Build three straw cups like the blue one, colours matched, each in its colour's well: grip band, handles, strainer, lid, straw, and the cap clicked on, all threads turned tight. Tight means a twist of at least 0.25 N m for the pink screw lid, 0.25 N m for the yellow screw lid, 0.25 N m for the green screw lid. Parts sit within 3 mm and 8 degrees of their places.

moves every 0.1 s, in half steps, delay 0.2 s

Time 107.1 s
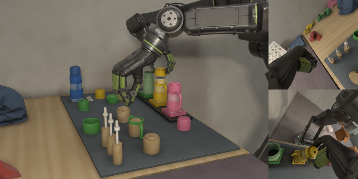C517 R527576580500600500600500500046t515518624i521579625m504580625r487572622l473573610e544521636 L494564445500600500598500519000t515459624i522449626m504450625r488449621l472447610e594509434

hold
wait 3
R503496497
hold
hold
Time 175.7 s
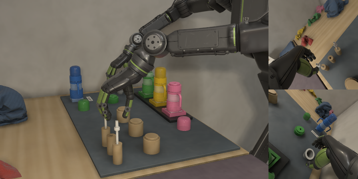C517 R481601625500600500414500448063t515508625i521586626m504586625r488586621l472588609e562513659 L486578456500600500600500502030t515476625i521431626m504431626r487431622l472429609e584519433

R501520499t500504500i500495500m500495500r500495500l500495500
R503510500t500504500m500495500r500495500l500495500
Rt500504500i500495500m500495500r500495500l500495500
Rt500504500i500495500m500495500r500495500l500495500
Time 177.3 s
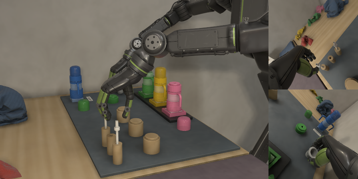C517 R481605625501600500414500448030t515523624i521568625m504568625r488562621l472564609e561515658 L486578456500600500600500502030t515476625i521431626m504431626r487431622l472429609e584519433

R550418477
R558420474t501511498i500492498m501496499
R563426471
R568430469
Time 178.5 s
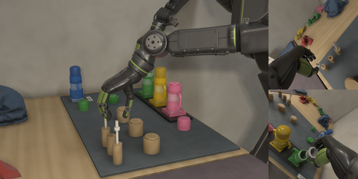C517 R515571610500600500414500448030t515523624i521568626m504568625r488562621l472564609e583480665 L486578456499600500600501502030t515476625i521431626m504431626r487431622l472429609e583519433

hold
R504498498
hold
R501498499500500503500
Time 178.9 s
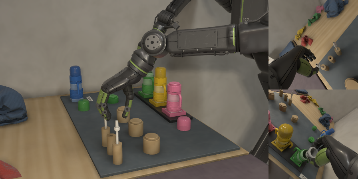C517 R516573610500600500415500448030t515523624i521568626m504568625r488562621l472564609e583482665 L486578456500600500600500502030t515476625i521431626m504431626r487431622l472429609e583519433

R503500497500502508500
R507500493501500511500
R507502493500500508500
R505506497
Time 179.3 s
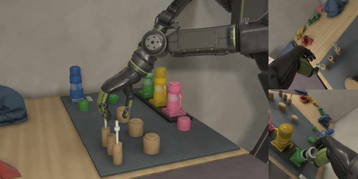C517 R515573609498600500414498449030t515523624i521568626m504568625r488562621l472564609e583483666 L486578456500600500600500502030t515476625i521431626m504431626r487431622l472429609e583519433

R503516500
R501524499
R501526499
R503522500t502511498
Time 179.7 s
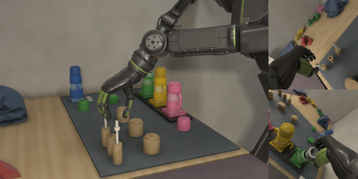C517 R516576609494600500414495449030t515523624i521568626m504568625r488562621l472564609e584485666 L486578456500600500600500502030t515476625i521431626m504431626r487431622l472429609e583519433

R503516500
R504510498
hold
R503502500500500500500
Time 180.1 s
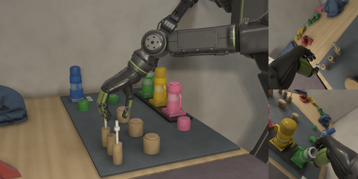C517 R516581609494600500414495449030t516523624i521568626m504567625r488562621l472564609e582489667 L486578456500600500600500502030t515476625i521431626m504431626r487431622l472429609e583519433

hold
hold
R503500500t501509499i499494499m500498500 L501516501t500493500i500506500m500506500r500506500l500505500
Rt500503500i500498500m500499500 L501532501
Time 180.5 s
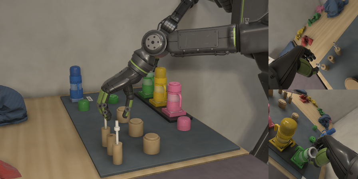C517 R516581609494600500414494448030t516523624i521568626m504567625r488562621l472564609e582489667 L486578456500600500600500502030t515476625i521431626m504431626r487431622l472429609e583519434

R503498500t500499500i500501500m500501500r500501500l500501500 L503540500t500493500i500507500m500506500r500506500l500505500
R503496500t500497500i500503500m500503500r500504500l500504500 L501536499500500500500t500494499i500507499m500506499r500506500l500506500
R503488500t500495500i500505500m500505500r500506500l500506500 L503526500t500494500i500507500m500506500r500506500l500506500
R503480500t500488500i500513500m500514500r500517500l501515500 L503512500t500495500i500506500m500506500r500506500l500506500
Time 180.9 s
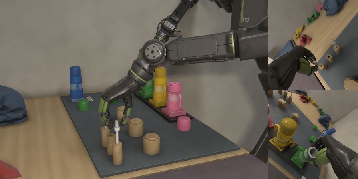C517 R516581609494600500414495448033t516521625i521569626m504568625r488563621l472565609e582489667 L486585456500600500600500502016t515468625i521438626m504437626r487438622l472434609e583522435

R504476498t500492500i500511500m500512500l500514500 Lt500499499i500501499m500500499r500505499l500507500
R505480497r500512500l501510500 Lt500493497i500502498m500501498
R501486499i500501500m500502500l500505500 Lt501488496i500503498m500502498
R501494499l500503500 Lt501488496i500505498m500504499
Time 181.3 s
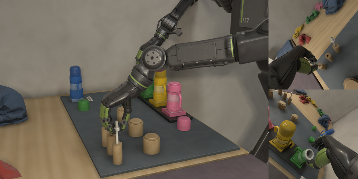C517 R516578609494600500414495448055t516512625i521581626m504581625r488579621l472580610e583487667 L486588456500600500600500502010t515466625i521443625m504441626r487445622l472443610e583524436

Li499506498r500501500
Rt499500500 Lt499494498i499504499
hold
hold
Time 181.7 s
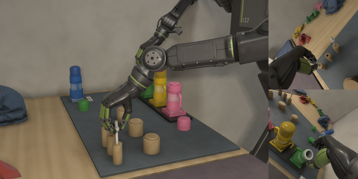C517 R516577609494600500414495449056t516511625i521581626m504582625r488582622l472584610e583486667 L486588456500600500600500502007t516464624i521442625m504441625r487446621l472445609e583524436

Lt499493498
R500496500t500494500i500506500m500506500r500506500l500505499 L503494500
R487488494500494500500i500507500r500507500l501504500 L503476500
R471482487500486500500m500505500 L503454500
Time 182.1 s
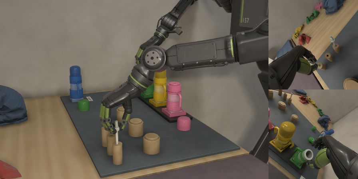C517 R516577609494600500414495449056t515511625i521582626m504582625r488582622l472584610e583486667 L486588456500600500600500502008t516465624i521443625m504441625r487446621l472445609e583524436

R451488480501478499500i500502499 L503436500
R435500474501470499500l499502499 L503426500
R429510471501466499500 L503426503
R429518471501464499500 L507432507t499492497
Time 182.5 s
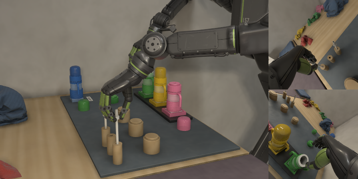C517 R505575605495600500424496436068t515506625i521588625m504588625r488589622l473588609e574488664 L486576456500600500600500502008t516465624i521443625m504441625r487446621l472445609e583518433

R430522473500460497500 L509436511t499491497
R427534470501456499500 L517440523i500504498
R422552468503450500500 L529442545m501504498e503482494
R424568467501446499500 L541446566t500491497i500505498m501505497
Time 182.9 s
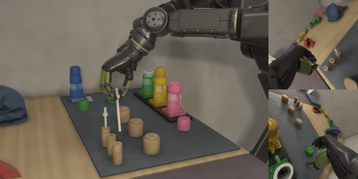C517 R491580600498600499442498419068t515505625i521588625m504588625r488589622l473587610e565504662 L487563458500600500600500502008t515464624i521443625m504440626r487446621l472445609e584513431

R440576474501452499500 L547456579t500490497
R462574482503462500500 L550466585
R484558494504476501500 L553472588
R499538499503486503500 L555476589
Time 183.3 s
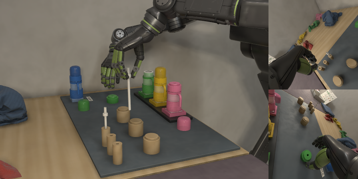C517 R476596594500600499475499403068t515505625i521588625m504588625r488589622l473587610e549529645 L495553473499600500600501502008t515464624i521443625m504440625r487446621l472445609e585509430

R501516501501494501500 L555480592
L552484592
L551488591
L552492589
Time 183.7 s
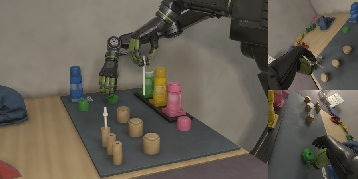C517 R475603593500600500485500401068t515505625i521588625m504588625r488589622l473587610e545535636 L507548494499600500600501502008t515464624i521443625m504440625r487446621l472445609e581507433

L553494590
L553494590499500499500
L553496590
L552500592e460504569
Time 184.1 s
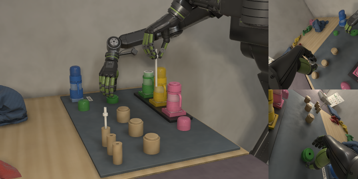C517 R474603593500600500484500401068t515505625i521588625m504588625r488589622l473587610e544535636 L519546516499600500600501502008t515464624i521443625m504440625r487446621l472445609e572505444

L552502592e463510572
L552504589
L550508585e470494578
L544514574e477480568
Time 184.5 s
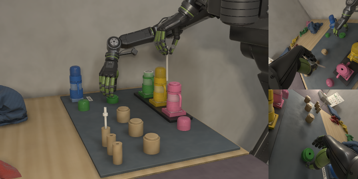C517 R474603593500600500484500401068t515505625i521588625m504588625r488589622l473587610e544535636 L530547537500600500600500502008t515464624i521443625m504440625r487446621l472445609e564506460

L533516553e485486556
L520514531t501490497m500506498
L509508511
R503496497
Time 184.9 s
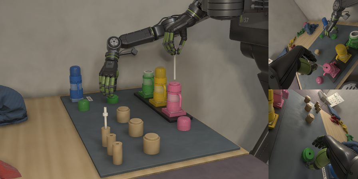C517 R474603593500600500484500401068t515505625i521588625m504588625r488589622l473587610e544535636 L537551549500600499600500502008t515464624i521443625m504440625r487446621l472445609e561504472

L503498497
hold
L504498501499500501500
L504498504493500505500
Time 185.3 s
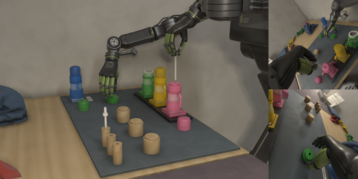C517 R474603593500600500484500401068t515505625i521588625m504588625r488589622l473587610e544535636 L537551549500600500600500502007t516464624i521443625m504440625r487446621l472445609e560504472

L503498505491500508500
L503504503
L503510500
L503514497
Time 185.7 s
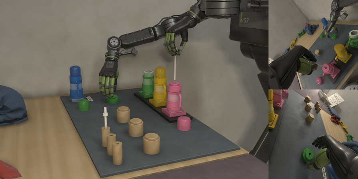C517 R474603593500600500484500401068t515505625i521588625m504588625r488589622l473587610e544535636 L538551550496600495600504502007t516464624i521443625m504440625r487446621l472445609e560502475

L504520498
L504530498
R503496500 L503540500e502530504
L501550499e506558503
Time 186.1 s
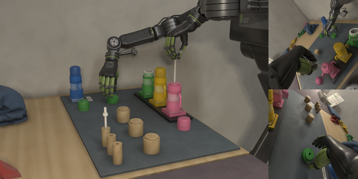C517 R474603593500600500484500401068t515505625i521588625m504588625r488589622l473587610e544535636 L538556550496600495600504502007t516464624i521443625m504440625r487446621l472445609e560504475

L501556499e510570501
L503560497500500500500e514572499
L504554498e518574500
L503542500e517560502
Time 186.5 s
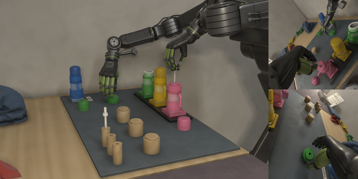C517 R474603593500600500484500401068t515505625i521588625m504588625r488589622l473587610e544535636 L538567550496600495600504502007t516464624i521443625m504440625r487446621l472445609e561515475

L501530499e511536502
L503520500e509524502
L503512500m500507497e507520501
L501504499
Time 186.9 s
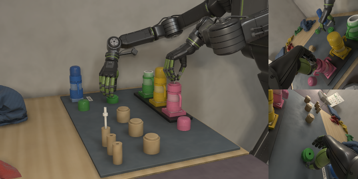C517 R474603593500600500484500401068t515505625i521588625m504588625r488589622l473587610e544535636 L538576550496600495600504502007t516464624i521443625m504440625r487446621l472445609e565527475

hold
hold
R501510499t500504500i500494500m500495500r500495500l500499499 Lt500494498i500503499m501504498
R501524499l500499499 L504496498t500499500i500501500m500501500
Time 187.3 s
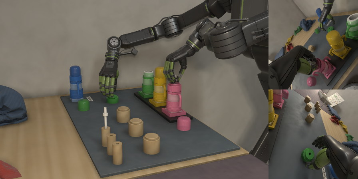C517 R474603593500600500484500401068t515505625i521588625m504588625r488589622l473587610e544535636 L538578550496600495600504502007t516464624i521443625m503441625r487446621l472445609e566530475

R504530498t500504500i500494500m500495500r500495500l499500499 L504494498t500502500i500498500m500498500r500498500l500498500
R504528498t500504500i500494500m500495500r500495500l499502499 L501490499t500504500i500496500m500496500r500496500l500496500
R503518500t500504500m500495500r500495500l499503498 L503476500t500507500i500492500m500492500r500492500l500490500
R501508499t500504500i500495500m500495500r500495500 L503460500t500507500i500492500r500491500l500491500
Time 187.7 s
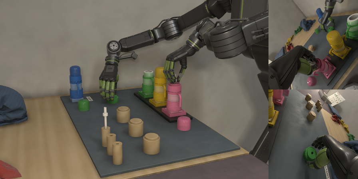C517 R474609593500600500484500401058t515509625i521582625m504583625r488583622l473583611e544537634 L538577550496600495600504502010t516466624i521442625m503439625r487445621l472443609e565529475

Rt500504500i500495500m500495500r500495500l499508498 L503450500t499505500r500490500l500492500
R504498498t500499500i499500500m500495500r500495500 L504454498l500494500
Rt501506500i499498500m500499500r500495500 L504472498i500499501m501500500
Rt502523496i499490498m500496498l500501500
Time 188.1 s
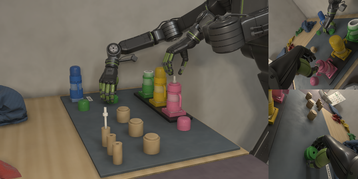C517 R474611593500600500484500401051t515512625i521577625m504577626r488577622l473587610e544539632 L538569550496600495600504502025t515473624i521433625m503432625r487434621l472433609e564526475

R503498500t503537491i500482497m500492498
Rt503539489i500479496m500489497l500498500 L501498499
Rt503539488i499476494m500486496r500497500
Ri499475494m501485496l500498500
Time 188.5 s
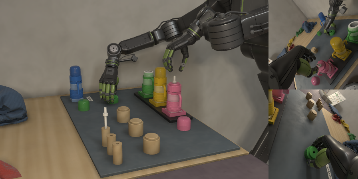C517 R474611593500600500484500401047t515516624i522578625m504578625r488573622l473589609e544539633 L538567550496600495600504502026t515473624i521433626m504432626r487432621l472430609e563524475

R503488500500498500500l500498501 L504498493500504500500t500512501i500488500m500489500r500488500l501489500
R503470500500494500500l500498501 L506498478500508500500t500519501i500482500m500484500r501486501l500482500e507504474
R507448501501484501500 L509508463501514499500t500516500m500485500r500486500e510496450
R519430503501468501500l500501500 L511528448501524499500r500491500l500493499e514480424
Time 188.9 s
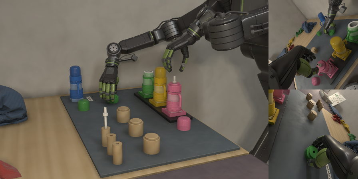C517 R475610593500600500486500401047t515516624i522577625m504578625r488570622l473587610e544538633 L538567549496600495600504499039t515480625i521426626m504426626r487426621l472423610e564524475

R533420508500454500500 L514542440503530500500e525484415
R545416516500444500500 L514546443504532498500r500498500e536500414
R556420521500436500500 L513548447503532497500
R564426525500434497500 L510548450501532499500
